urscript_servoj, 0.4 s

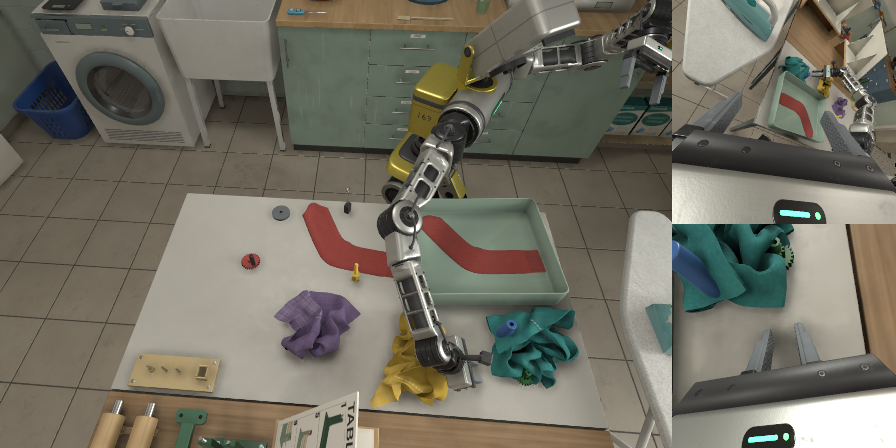R joints 95 91 -122 53 -29 65 -94, 360 -637 817, 52 36 -77, 57 -82 0, 30. L joints 88 41 -38 102 -70 85 26, 420 87 1202, 21 -79 -57, -74 -52 43, 110. Torso joints 336. Base. Camera 248 -1082 1835, -33 51 -80, 85 53 -1
servoj([1.6545, 1.5929, -2.1364, 0.9281, -0.5132, 1.1293, -1.6466]) # right
rq_move(185) # right
servoj([1.5421, 0.7215, -0.6615, 1.7760, -1.2233, 1.4896, 0.4545]) # left
rq_move(0) # left
set_torso([0.336])
set_base([0.000, 0.000, 0.0000])

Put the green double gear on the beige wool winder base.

servoj([1.5905, 1.4994, -2.1533, 0.8360, -0.2803, 1.1452, -1.7345]) # right
rq_move(62) # right
set_base([0.000, 0.000, -0.0002])
